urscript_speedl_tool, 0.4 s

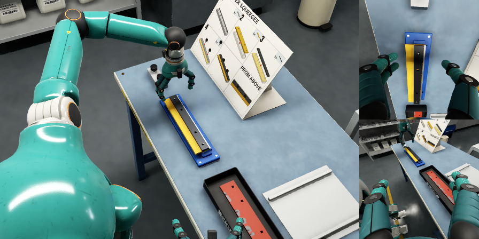R 70 877 401, 5 45 89, 100 -2 -4, 126, tips 0 -75 146, 12 74 147, -12 74 147. L -9 1022 969, 2 100 2, 91 -2 42, 90, tips 0 56 146, 12 -51 147, -12 -51 147. Base. Camera 1120, 0 77 63, 100 -1 0

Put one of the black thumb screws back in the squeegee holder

speedl(in_tool([0.000, 0.000, 0.000, 0.00, 0.00, 0.00]), a=5) # right
rq_move(0) # right
set_thumb([0.000, 0.000, 0.000]) # right
set_index([0.000, 0.000, 0.000]) # right
set_middle([0.000, 0.000, 0.000]) # right
speedl(in_tool([0.231, -0.003, -0.021, 0.04, -0.01, -0.01]), a=5) # left
rq_move(129) # left
set_thumb([0.000, -0.026, 0.000]) # left
set_index([0.000, 0.035, 0.000]) # left
set_middle([0.000, 0.036, 0.000]) # left
set_base([0.000, 0.000, 0.000])
